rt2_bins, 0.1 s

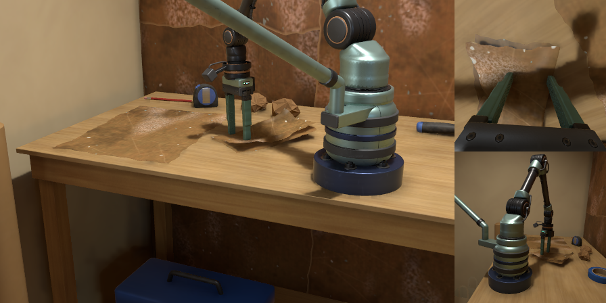R 364 6 835, -5 0 -100, 99 -14 -5, 60. Camera -701 888 1259, 74 -59 -32, -62 -78 -1

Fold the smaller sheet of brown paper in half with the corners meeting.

0 127 122 133 128 128 128 55
